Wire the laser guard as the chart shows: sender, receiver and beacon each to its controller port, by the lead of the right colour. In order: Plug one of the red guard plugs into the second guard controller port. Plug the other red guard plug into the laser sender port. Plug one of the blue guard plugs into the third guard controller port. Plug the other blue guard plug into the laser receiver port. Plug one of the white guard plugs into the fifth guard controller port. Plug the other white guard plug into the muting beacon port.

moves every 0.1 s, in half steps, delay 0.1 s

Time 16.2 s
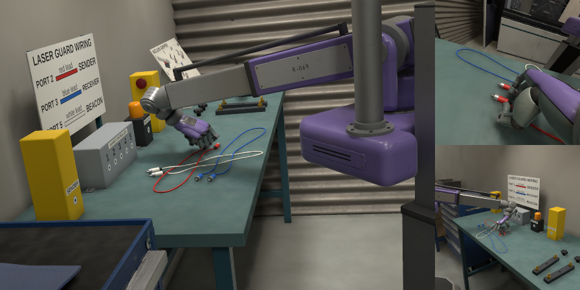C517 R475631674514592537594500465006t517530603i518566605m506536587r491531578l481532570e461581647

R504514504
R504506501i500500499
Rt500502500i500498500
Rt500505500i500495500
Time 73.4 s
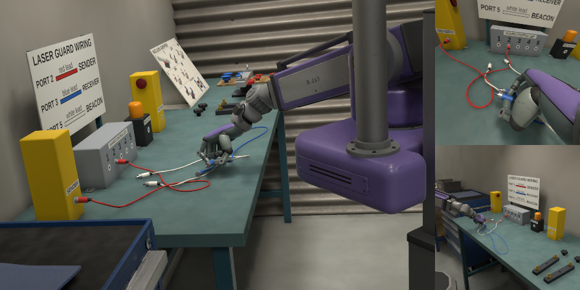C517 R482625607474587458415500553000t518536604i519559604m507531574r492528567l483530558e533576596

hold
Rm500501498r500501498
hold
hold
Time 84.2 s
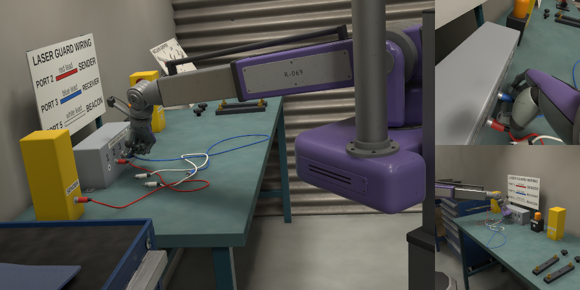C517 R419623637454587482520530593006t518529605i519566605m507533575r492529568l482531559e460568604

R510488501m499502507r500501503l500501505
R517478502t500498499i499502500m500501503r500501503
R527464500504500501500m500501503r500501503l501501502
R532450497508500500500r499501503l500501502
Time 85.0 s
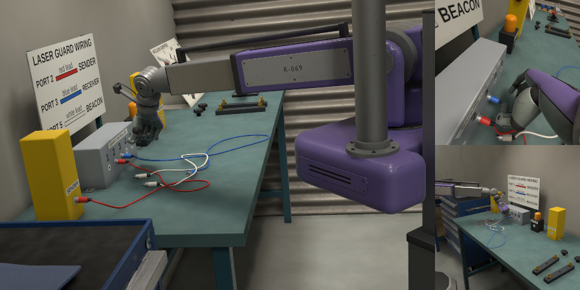C517 R427611636455588488521523595010t518527604i517568605m506536586r491532577l481532568e468559600

Rl501500501
R505492497l501500502
Rl500500501
Rl500500501
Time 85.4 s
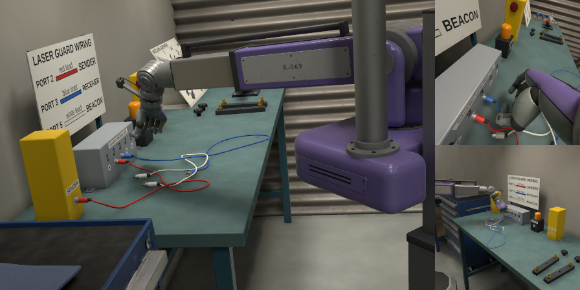C517 R430607635456589492521519596010t518527604i517568605m506536587r491532579l482533570e470557597

hold
B501498501
B503493505
B505486510
B508479515
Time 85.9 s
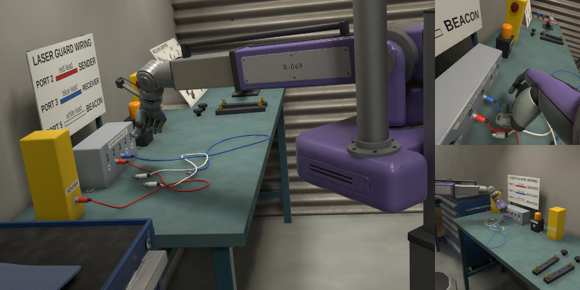C517 R430607635456589492520519596010t518527604i517568605m506536587r491532579l482532570e471557597

B511472520
B514465525
B516459529
B518454533
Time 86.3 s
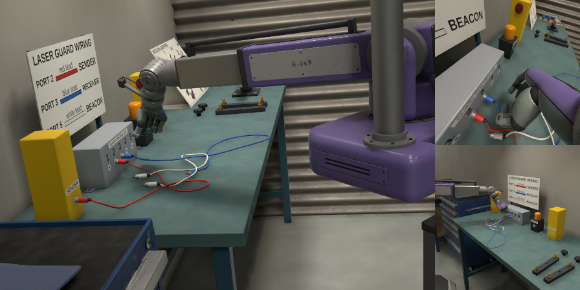C517 R430607635457589489514519597010t518527604i517568605m506536587r491532579l482532570e473557600

B521449537
B523444540
B524440543
B526437545
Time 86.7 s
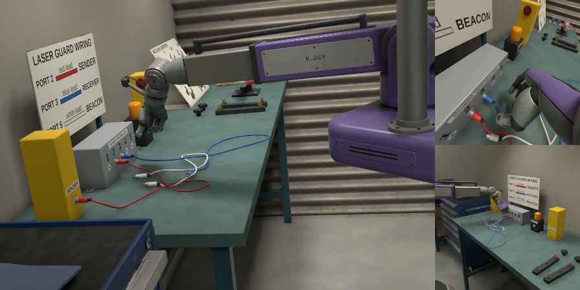C517 R431607637458589484503519598010t518527604i517568605m506536587r491532579l482532570e477557606

B528435547
B528433548
B528432549
B528432549
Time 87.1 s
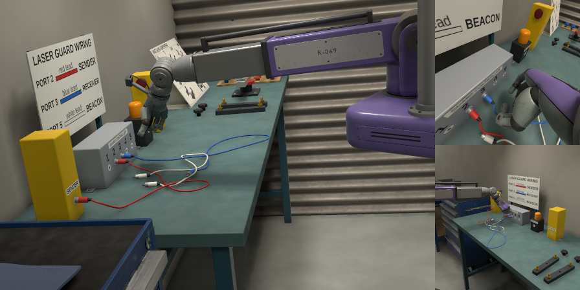C517 R431607638461589478489519598010t518527604i517568605m506536587r491532579l482532570e481557614

B528434548
B527435547
B526436546
B525439544
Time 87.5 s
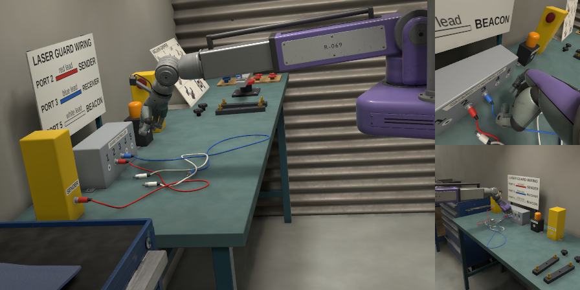C517 R431607640464589473475519595010t518527604i517568605m506536587r491532579l482532570e484557623

B524442542
B521448537
B520452535
B517457531
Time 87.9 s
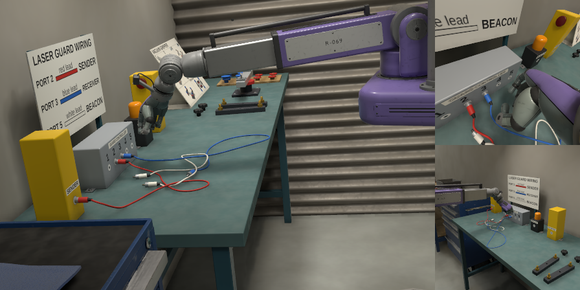C517 R431607641468589469464519591010t518527604i517568605m506536587r491532579l482532570e486557631

B514464526
B512470521
B509477516
B506483512
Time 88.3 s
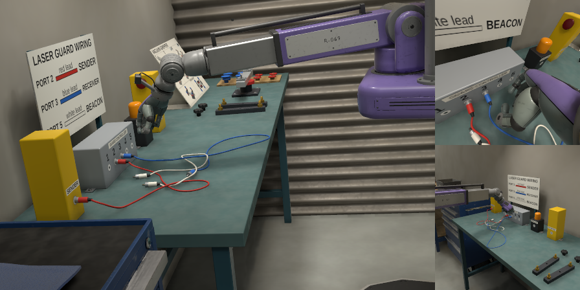C517 R431607642470589466458519589010t518527604i517568605m506536587r491532579l482532570e486557636

B503491507
hold
hold
hold
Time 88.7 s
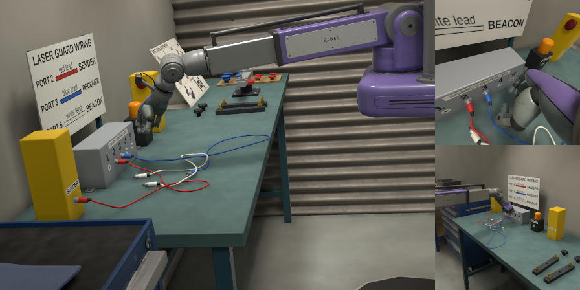C517 R431607642471589466456519588010t518527604i517568605m506536587r491532579l482532570e486557638

hold
hold
R514498496500494503500
R528500490502486504500
R547502483503478505500
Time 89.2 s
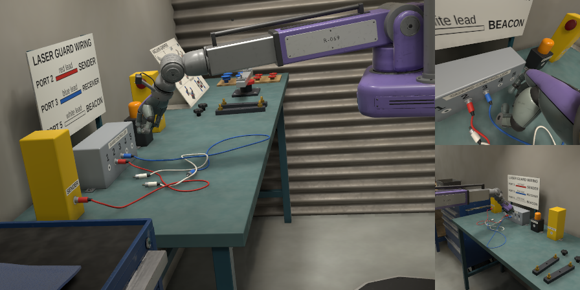C517 R431607642471589466455519587010t518527604i517568605m506536587r491532579l482532570e487557638

R557506479503472508500
R567508474505468510500
R571512472505464510500
R572514471506464508500
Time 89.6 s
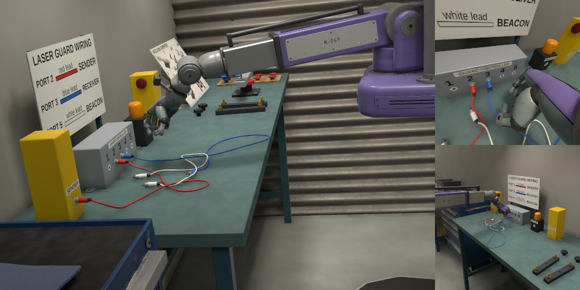C517 R441609638472589463440514578010t518527604i517568605m506536587r491532579l482532570e500559638

R571518472506464508500
R572522471507464507500
R573528469509464505500
R572534471507464504500
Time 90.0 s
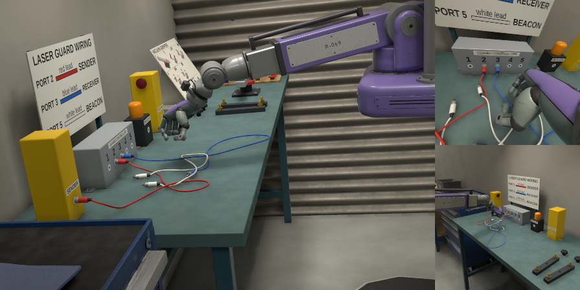C517 R455612631477589461422506562010t518527604i517568605m506536587r491532579l482532570e516563638

R567538474507466504500
R553540480507472504500
R537540485506478503500
R519530493501486501500
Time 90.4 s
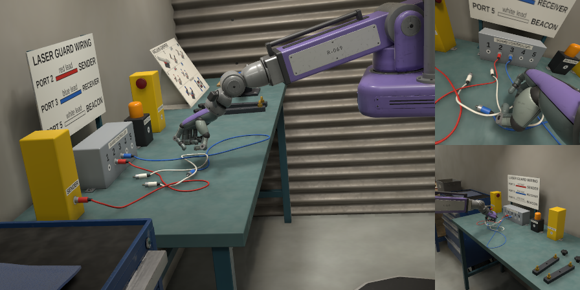C517 R468620626483591462410501543010t518527604i517568605m506536587r491532579l482532570e528570638

R508522500
R500508503499498499500
R500502503
R501498501
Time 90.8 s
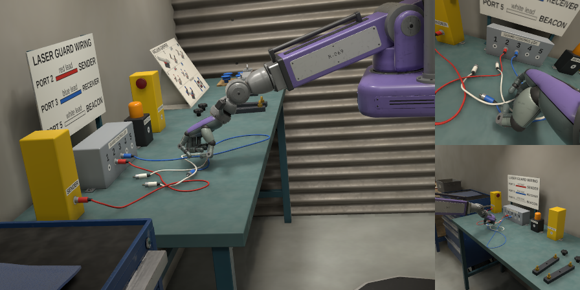C517 R470625625484591462407500537010t518527604i517568605m506536587r491532579l482532570e529574639

R501498501500500500500
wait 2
R499504489
R494512473501502501500
R489522461503502500500
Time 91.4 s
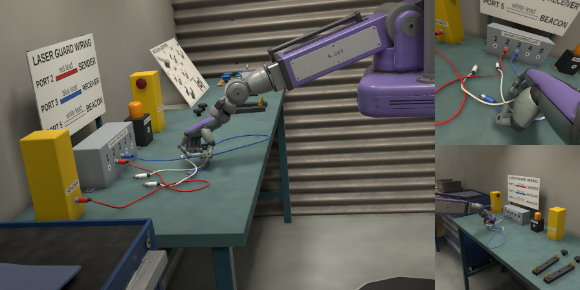C517 R470625624485591462407500537010t518527604i517568605m506536587r491532579l482532570e529574638

R486528455503502500500
R488530462501502499500
R493528472
R498522487500502500500
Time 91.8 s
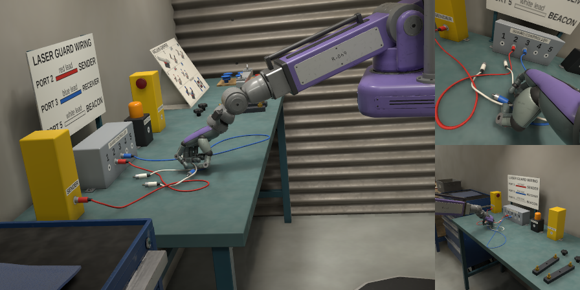C517 R467631616485592464408500538010t518527604i517568605m506536587r491532579l482532570e526578631

R498514496
R500506500
Ri500500501
hold
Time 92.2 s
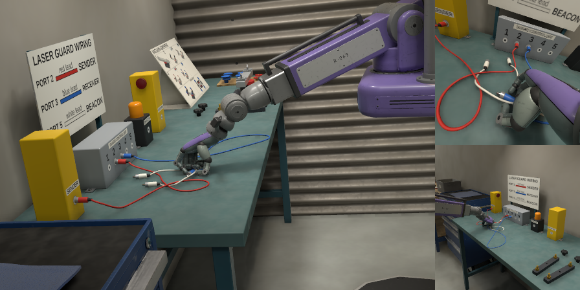C517 R467634614484592464408500539010t518527604i518568604m506536587r491532579l482532570e525581629

Rt500501500i500500501
Rt500505500i500496500
hold
Ri500496500
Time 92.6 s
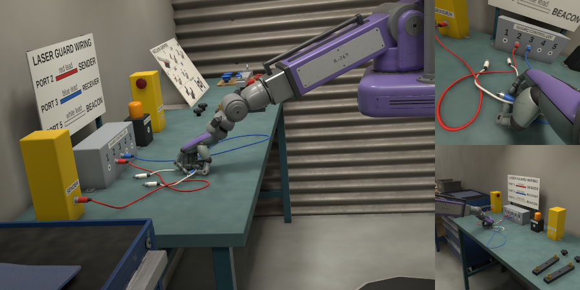C517 R467634614484592464408499539008t518528604i518567604m506536587r491532579l482532570e525581629

Ri501496500
Rt500502500i501496500
Ri500496500
Rt499503500i499501500
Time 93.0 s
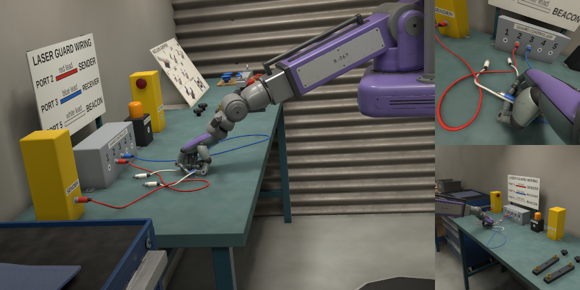C517 R467634614484592464408500539002t518532604i519562604m506536587r491532579l482532570e525581629

Rt499504500
hold
Rt500504500
hold
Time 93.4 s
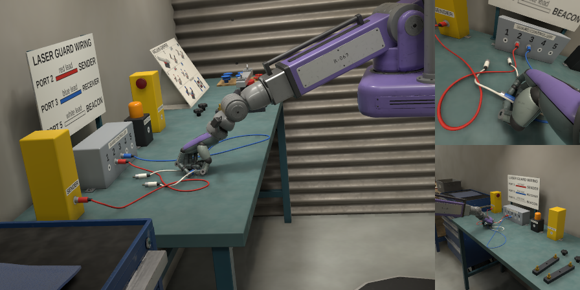C517 R467634614484592464408500539000t518534603i518563604m506536587r491532579l482532570e525581629

Rt500503500
hold
Rt500501500
Rt500502499i500496499m500499499r500499498l501500499
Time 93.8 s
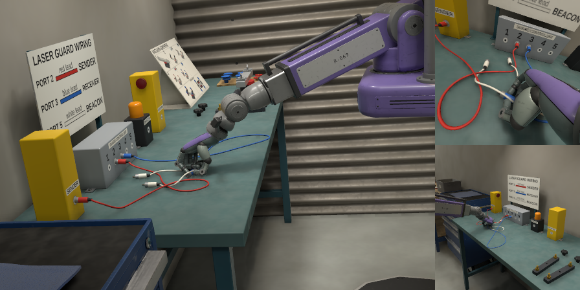C517 R467634614484592464408500539000t518536604i518563604m506536587r491532579l482532570e525581629

Rt501506497i502492497m500498496r500499496l501499496
Rt501509495i502489495l502499496
Rt501509495m500498496r500499496l502499496
R501490501t501508496m500498496r500499496l502500496
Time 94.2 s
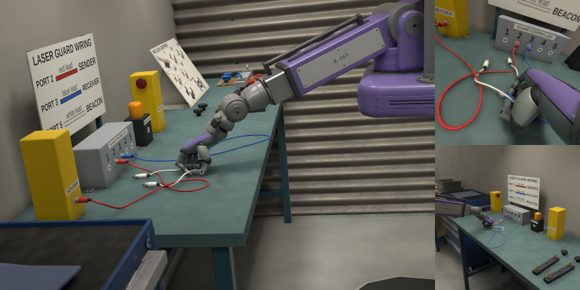C517 R467634614484592464408500539000t518537603i519561604m506535584r491531576l482532567e525581629

R501480501t501510496i502491495m500498496r500499496l501499496
R501468501t501508496i502492496m500499496r500499496l501499496
R501462501t500505498i501495498m500499496r500499496l500499496
R501464501t500504498m500499496r500499496
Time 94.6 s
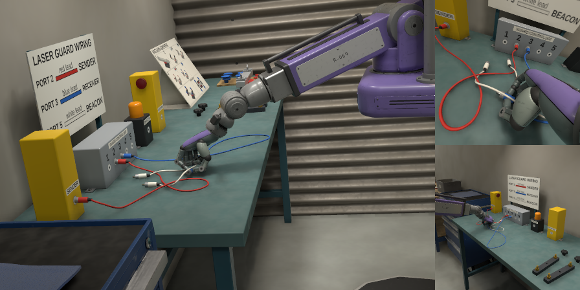C517 R467631614485592464408500539000t518537603i519560604m507533579r491530572l484531562e525578629

R501472501m500499496r500499496l500500498
R501482501m500499496r500499496l500501498
Rr500500496
R501496501m500500497
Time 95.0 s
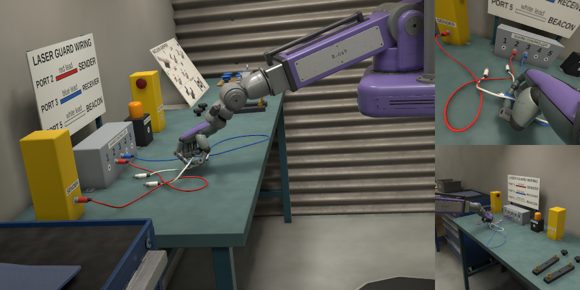C517 R467626614484592464408500539000t517537604i519561604m507532574r492528568l483530558e526574629

hold
Rm500501498r500500497
hold
hold
R500494521499506501500
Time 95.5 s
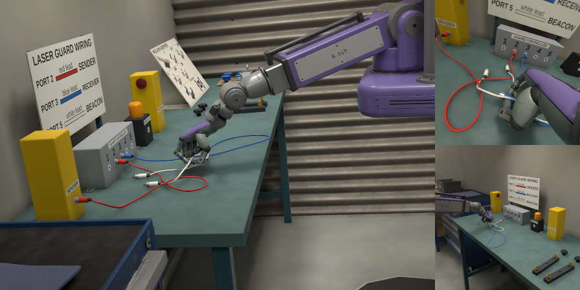C517 R467625614484592464408500539000t517537604i519561604m507532571r492528565l483531557e526574629

R500488545499512501500
R497482575497520500500
R495478592496526502500
R492474608497532503500
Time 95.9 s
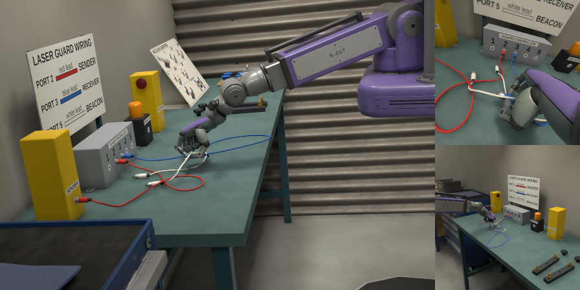C517 R466623624481591464412500548000t517537604i519561604m507532571r492528565l483531556e526573633

R493474615497534503500t501506497i501494497
R494474618497534503500t501507496i501493496m500500499
R494474618497534503500t501508496i501492496
R492476619499536504500t501509496i501491495
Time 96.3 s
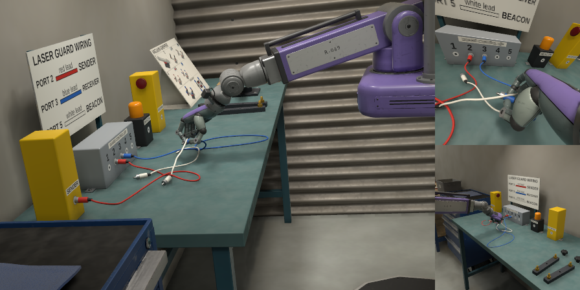C517 R464618646472590467425500566000t517537603i519560604m507532570r492528565l483531556e526569645

R491478621499536504500t501510495i502490494
R492482619500534503500t501511494
R492486619499534501500
R491490621501536501500
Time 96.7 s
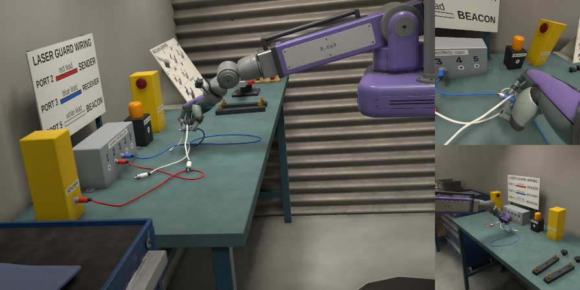C517 R462615669463589473441500581000t517537604i519560604m507532570r492528565l483531556e524567657

R491492621501536501500
R491496621503534500500
R492500619501534499500
R491504618501534499500
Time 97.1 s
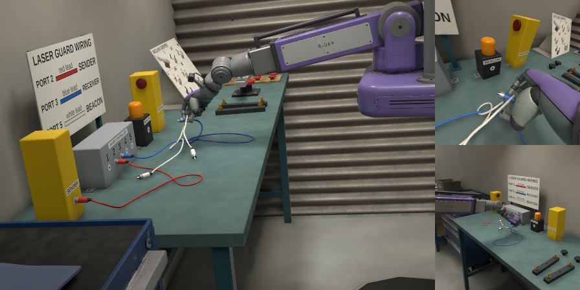C517 R460614693458589482461500592000t517537604i519560604m507532570r492528565l483531556e520566670

R491506618503534497500
R489510620503534497500
R487514620503534497500
R482516618503534497500
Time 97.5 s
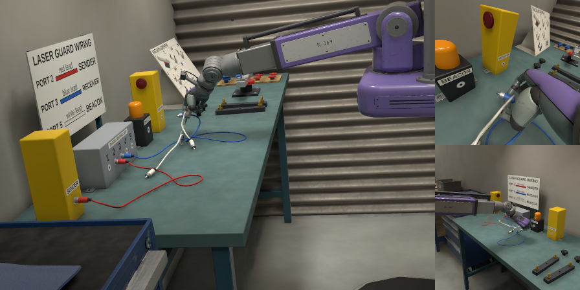C517 R458615716457590492483501598000t517537604i519560604m507532570r492528565l483531556e512567683

R479516616501532496500
R471518611501532496500
R462520603501532496500
R454518575503526497500
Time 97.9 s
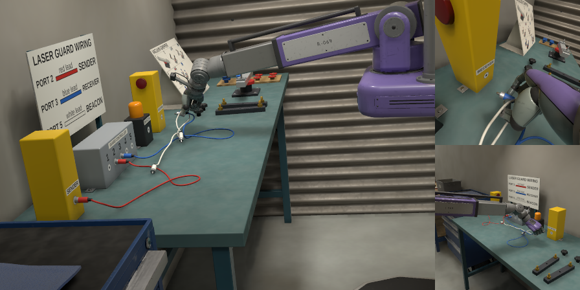C517 R453619738458591501504501600000t517537604i519560604m507532570r492528565l483531556e501570698

R454516548501518499500
R466510523
R478506510501504501500t502510495i502491495
Rt501506497i501494497
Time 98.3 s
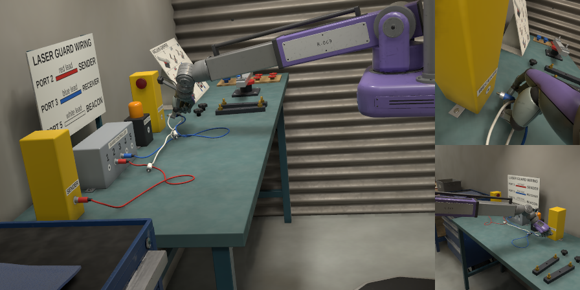C517 R445622747460591506515500599000t517537604i519560604m507532570r492528565l483531556e488573706

Rt501505498i501495498
hold
hold
hold
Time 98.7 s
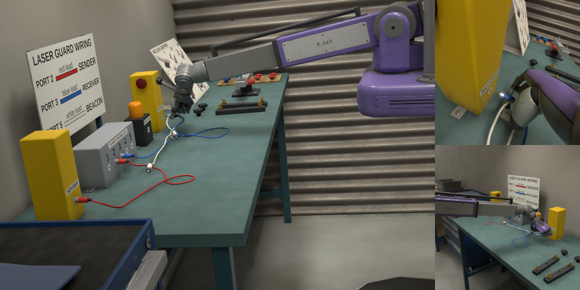C517 R444623747459591507515500599000t518537604i519561605m507532570r492528565l483531556e486574706

hold
hold
hold
hold
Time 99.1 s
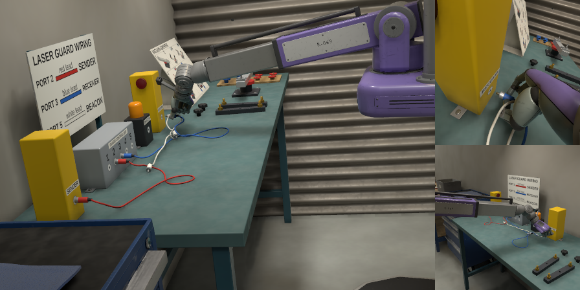C517 R444623747459591507515500599000t518537604i519560605m507532570r492528565l483531556e486574706

hold
hold
hold
R497498500499502501500
R492500500
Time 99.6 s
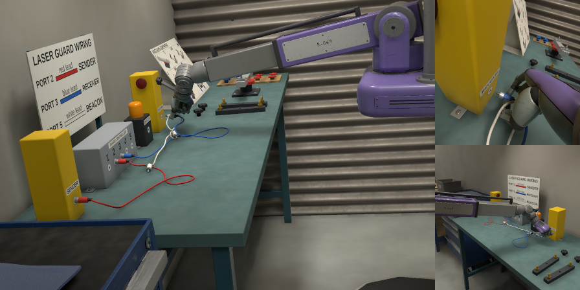C517 R444623747459591507515500599000t518537604i519560605m507532570r492528565l483531556e486574706

R489500501500502503500
R487498502
R490496502
R490496502
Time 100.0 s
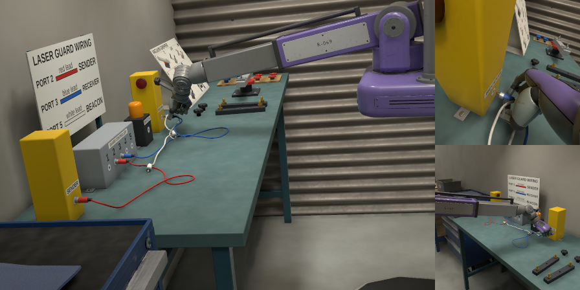C517 R442623747458591507517500599000t518537604i519560605m507532570r492528565l483531556e484574706

R493498502
R493498502
R494498500
R494498500t501506497i501494496
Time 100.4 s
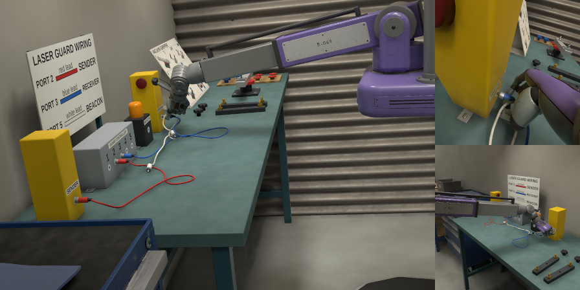C517 R440623748458591507517500599000t517537604i519560605m507532570r492528565l483531556e482574707

Rt501508496i501493496
Ri501492495
Rt501510495i501491495
Rt502511494i502490494
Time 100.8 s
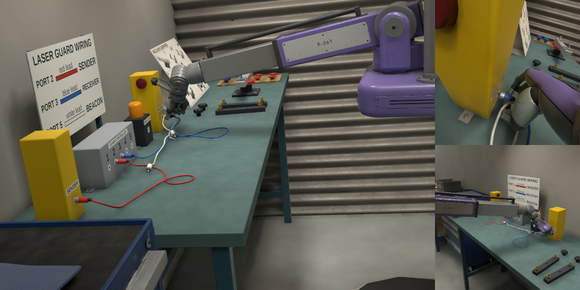C517 R439623748458591507517500599000t517537604i519560604m507532570r492528565l483531556e482574707

hold
hold
R497498500t503516490i503485490m500500501r500501498
R496498499t503519487i503482487
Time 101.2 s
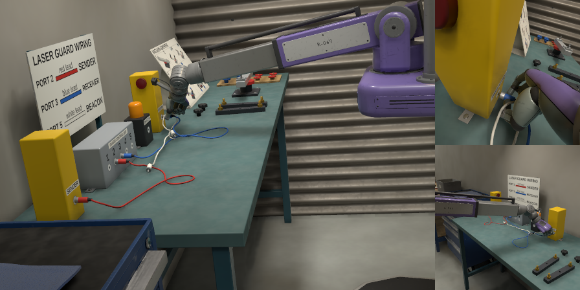C517 R439623748458591507517500599000t517537604i519560604m507532570r492528565l483531556e482574707

R493498499i504482487
R490498499
R486498501
R486498501
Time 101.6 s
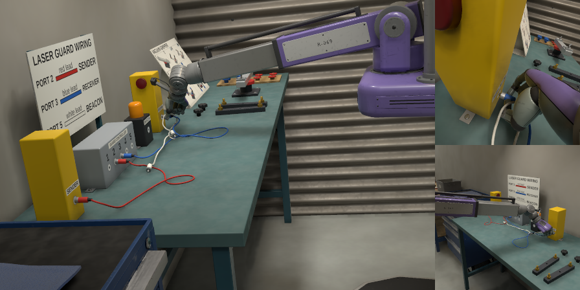C517 R439623748458591507517500599000t516538603i519559603m507532570r492529564l483531556e481574707

R486500501
R486500501
R484500499
R486500501
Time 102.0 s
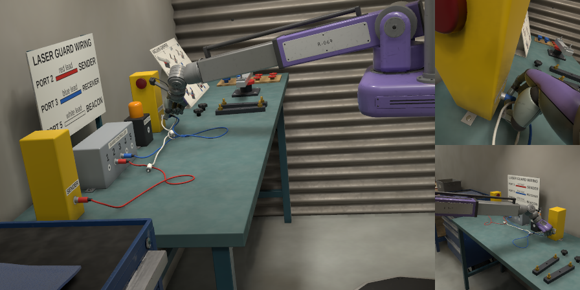C517 R437623748458590507517500599000t515538604i519559603m507532570r492529564l483531556e480575707

hold
hold
R496500499
R501500496
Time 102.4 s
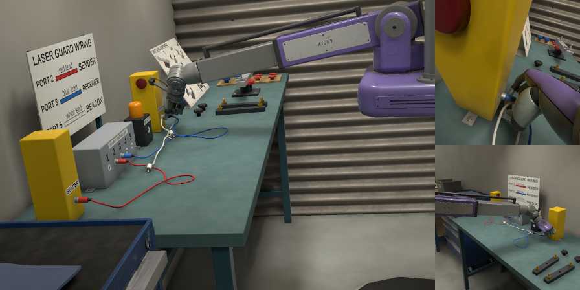C517 R437623748458590507517500599000t515538603i519559603m507532570r492529564l483531556e479575707

R503498497
R500498497
hold
hold
R505498497
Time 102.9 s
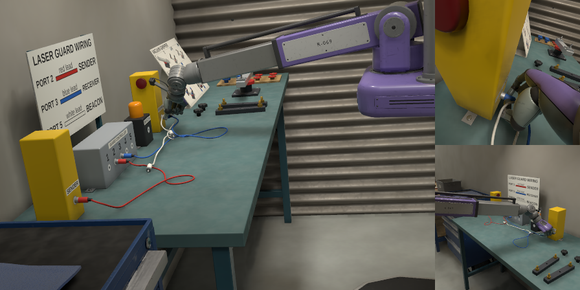C517 R438623748458591507517500599000t516538604i519559603m507532570r492529564l483531556e480574707

R508498497
R508498497
hold
hold
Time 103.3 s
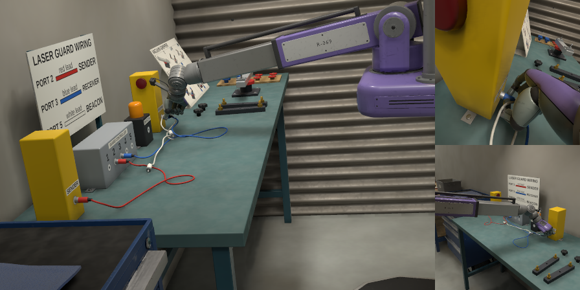C517 R438623748458591507516500599000t517538604i519559603m507532570r492529564l483531556e481574707

R503496500
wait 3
R503498500
hold
hold
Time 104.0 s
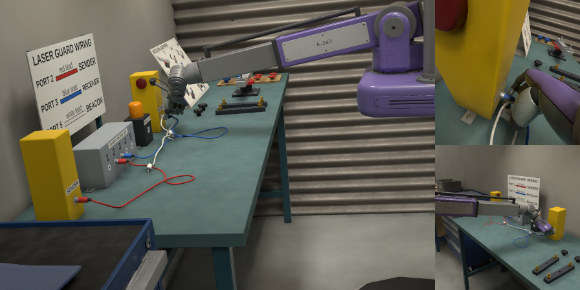C517 R438623748458591507516500599000t517538604i519559603m507532570r492529564l483531556e481574707

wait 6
Rt503518488i504484490r500500499
Rt502510494i502492495m500501506r500500503l501499504
Rt500497499i499502501m500503513r499501506l500501508
Rt500493501i499507502m500502510r499502512l499501512
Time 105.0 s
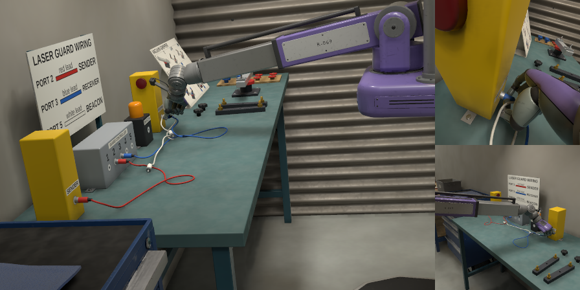C517 R438623748458591507516500599000t518537604i519560603m507532574r492529566l483531558e481574707

Rt499492502i498507502l499502510
Rt500493501i499506501m500501503r500501506
R500498500t500495499i500502500m500501503l500501503
hold
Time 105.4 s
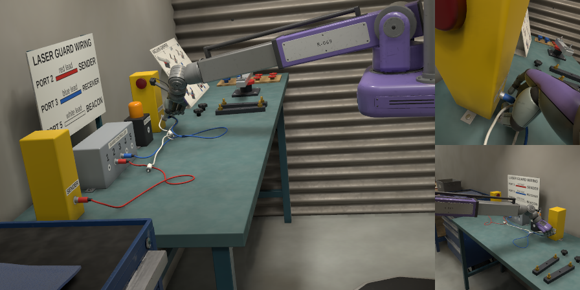C517 R438623748458591507516500599007t517529605i518567605m507535583r491531578l482532569e481574707

R503494500i500499500m499501503
R510486498m499502504l500500501
R517476496t500494499i499504500m499502504
R524466494t500491500i499508500m500502504
